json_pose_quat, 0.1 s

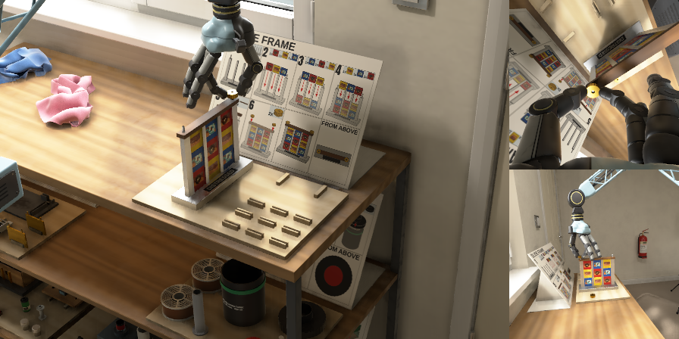R 686 -279 219, -1 -1 -100, -71 71 0, 19, tips 0 -24 176, 30 99 175, 0 18 177, -30 95 176. Camera -780 -1179 1075, 73 42 -53, 48 -88 -3
{"arm": {"position": [0.686, -0.279, 0.219], "rotation": [0.008, 0.383, -0.924, 0.002], "gripper": 0.019, "thumb": [0.000, -0.024, 0.176], "index": [0.030, 0.099, 0.175], "middle": [0.000, 0.018, 0.177], "ring": [-0.030, 0.095, 0.176]}}

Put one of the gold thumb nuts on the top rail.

{"arm": {"rotation": [0.008, 0.209, -0.978, 0.001], "gripper": 0.004, "thumb": [0.000, -0.017, 0.173], "middle": [0.000, 0.008, 0.174], "ring": [-0.030, 0.094, 0.176]}}
